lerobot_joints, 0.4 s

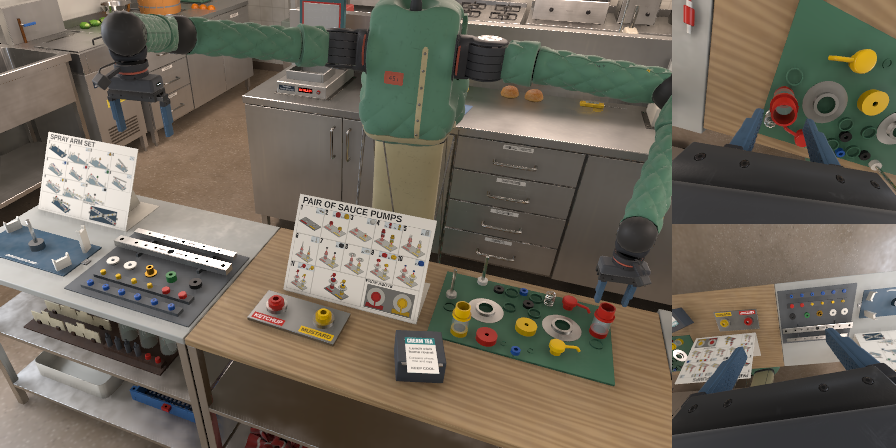R joints 107 56 -93 78 97 -103 23, 863 -515 585, 0 0 -100, 0 -100 0, 110. L joints 91 78 -118 99 86 -63 22, 654 638 134, 0 0 -100, 0 -100 0, 56. Torso joints 775. Base. Camera 1820 171 1044, -81 -20 -55, -24 97 0
{"right_j1.pos": 107.2, "right_j2.pos": 55.9, "right_j3.pos": -92.7, "right_j4.pos": 78.2, "right_j5.pos": 96.9, "right_j6.pos": -102.9, "right_j7.pos": 22.8, "right_grip.pos": 100, "left_j1.pos": 91.4, "left_j2.pos": 78.0, "left_j3.pos": -117.9, "left_j4.pos": 98.5, "left_j5.pos": 85.6, "left_j6.pos": -63.3, "left_j7.pos": 21.7, "left_grip.pos": 51, "t1.pos": 775.3, "forward.pos": 0.0, "left.pos": 0.0, "turn_left.pos": 0.0}

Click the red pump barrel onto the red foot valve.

{"right_j1.pos": 107.2, "right_j2.pos": 55.9, "right_j3.pos": -92.7, "right_j4.pos": 78.1, "right_j5.pos": 96.9, "right_j6.pos": -102.9, "right_j7.pos": 22.8, "right_grip.pos": 100, "left_j1.pos": 89.7, "left_j2.pos": 77.2, "left_j3.pos": -118.1, "left_j4.pos": 97.6, "left_j5.pos": 85.4, "left_j6.pos": -61.5, "left_j7.pos": 21.8, "left_grip.pos": 51, "t1.pos": 775.3, "forward.pos": 0.0, "left.pos": 0.0, "turn_left.pos": 0.0}
